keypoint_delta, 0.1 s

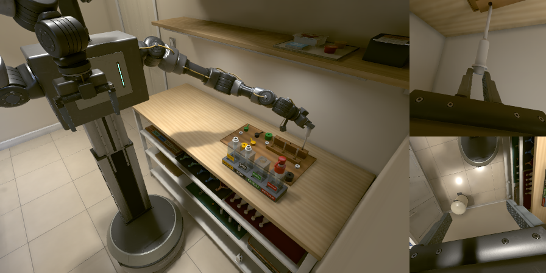R -310 309 492, 0 100 0, 75 0 66, 110. L 514 603 863, 82 56 13, -14 -2 99, 20. Base. Camera 819, -1 61 79, 100 2 0

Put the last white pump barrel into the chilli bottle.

R500500500 L487476491511482501506491514 B500500500
